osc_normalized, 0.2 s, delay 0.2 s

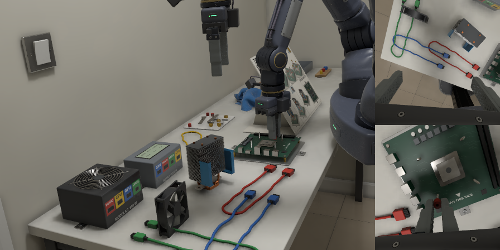R 340 2 73, 0 0 -100, -58 -81 0, 11. L 443 303 342, 0 0 -100, 0 -100 0, 110. Base. Camera 320 1186 500, 22 -93 -31, -98 -20 -10

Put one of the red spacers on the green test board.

[0.004, 0.000, -0.027, 0.000, 0.000, 0.000, 0.86, 0.000, 0.000, 0.000, 0.000, 0.000, 0.000, -1.00, 0.000, 0.000, 0.000]
